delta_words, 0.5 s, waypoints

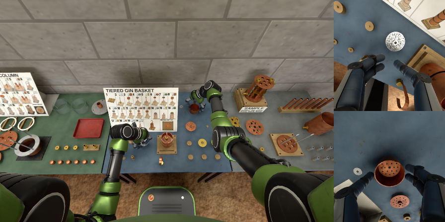R 189 866 569, 2 100 -1, 91 -2 -41, 68, tips 0 -43 146, 12 43 147, -12 42 147. L -136 829 296, -2 100 0, 90 2 44, 19, tips 0 18 146, 12 -18 147, -12 -18 147. Base. Head 0 58. Camera 912, 0 85 53, 100 0 0

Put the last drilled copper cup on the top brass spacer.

R down 9 tipaway 0 open 1t500500500i500500500m500500500 L right 0 open 1t500500500i500500500m500500500 B500500500
